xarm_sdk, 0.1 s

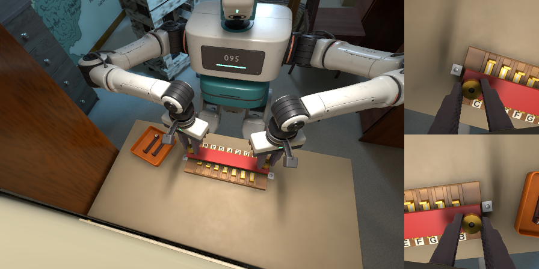R 409 -82 97, 0 0 -100, -27 -96 0, 30. L 411 165 97, 0 0 -100, 42 -91 0, 30. Base. Camera 704 79 715, -49 -19 -85, -25 97 -7
right.set_servo_cartesian([409.3, -81.9, 96.6, -179.8, 0.1, -15.7])
right.set_gripper_position(199)
left.set_servo_cartesian([411.0, 165.3, 97.1, 179.8, -0.2, 24.7])
left.set_gripper_position(199)
base.move(0.0, 0.0, 0.0)

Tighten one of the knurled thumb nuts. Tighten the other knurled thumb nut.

right.set_servo_cartesian([409.3, -81.9, 96.7, -180.2, -0.2, -42.7])
right.set_gripper_position(6)
left.set_servo_cartesian([411.0, 165.3, 97.3, 179.8, -0.2, -2.8])
left.set_gripper_position(5)
